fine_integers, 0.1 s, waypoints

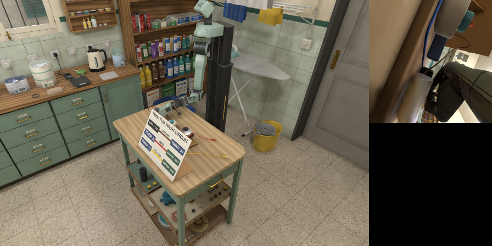R 631 184 65, 65 -71 -28, 75 66 4, 0, tips 21 43 128, 25 68 130, 8 53 82, -13 49 73. Base. Camera 1125 1675 1077, -38 -72 -58, -88 47 -1
63147,18380,6487,8001,17110,-5445,0,2106,4263,12820,2468,6786,13015,834,5279,8239,-1342,4947,7337,0,0,0

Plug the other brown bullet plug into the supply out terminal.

63101,18432,6435,8148,17111,-5400,527,2238,3815,12801,2348,7510,13017,831,5213,8622,-1345,4862,7898,7,0,1
